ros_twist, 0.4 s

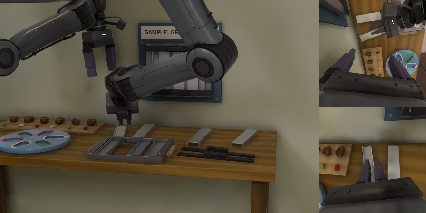R 449 -95 46, 70 16 -70, 22 -98 0, 14. L 463 -22 200, -1 -11 -99, -95 31 -3, 94. Camera -1105 -565 460, 95 22 -23, 22 -98 -2

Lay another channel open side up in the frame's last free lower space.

right_twist: {linear: {x: 0.016, y: 0.003, z: -0.027}, angular: {x: 0.00, y: 0.00, z: 0.00}}
right_gripper: {position: 0.014}
left_twist: {linear: {x: 0.000, y: 0.000, z: 0.000}, angular: {x: 0.00, y: 0.00, z: 0.00}}
left_gripper: {position: 0.094}
